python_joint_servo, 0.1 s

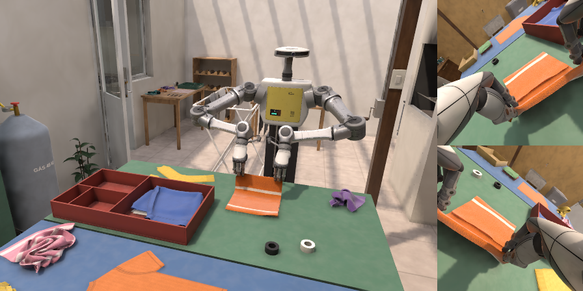R joints 56 51 -71 119 35 -79 83, 618 -147 911, -7 0 -100, 100 0 -7, 0, tips 17 42 135, 26 56 136, 7 56 135, -11 51 131. L joints 69 40 -84 114 38 -80 96, 618 42 910, -7 0 -100, -100 0 7, 0, tips 17 -39 135, 26 -54 136, 8 -55 135, -11 -51 131. Torso joints 751. Base. Camera 2061 149 1595, -90 -26 -34, -29 96 2
right.servo_j([0.974, 0.892, -1.247, 2.080, 0.610, -1.377, 1.447])
right.gripper.move(0.000)
right.move_thumb(0.017, 0.042, 0.135)
right.move_index(0.026, 0.056, 0.136)
right.move_middle(0.007, 0.056, 0.135)
right.move_ring(-0.011, 0.051, 0.131)
left.servo_j([1.205, 0.696, -1.469, 1.989, 0.659, -1.394, 1.672])
left.gripper.move(0.000)
left.move_thumb(0.017, -0.039, 0.135)
left.move_index(0.026, -0.054, 0.136)
left.move_middle(0.008, -0.055, 0.135)
left.move_ring(-0.011, -0.051, 0.131)
torso.move(0.751)
base.move(0.000, 0.000, 0.000)

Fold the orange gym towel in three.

right.servo_j([1.012, 0.884, -1.229, 2.034, 0.686, -1.372, 1.407])
right.move_thumb(0.022, 0.077, 0.118)
right.move_index(0.019, 0.034, 0.126)
right.move_middle(0.006, 0.045, 0.130)
right.move_ring(-0.011, 0.052, 0.131)
left.servo_j([1.242, 0.698, -1.458, 1.947, 0.734, -1.366, 1.633])
left.move_thumb(0.022, -0.076, 0.117)
left.move_index(0.019, -0.034, 0.126)
left.move_middle(0.006, -0.044, 0.130)
left.move_ring(-0.011, -0.052, 0.131)
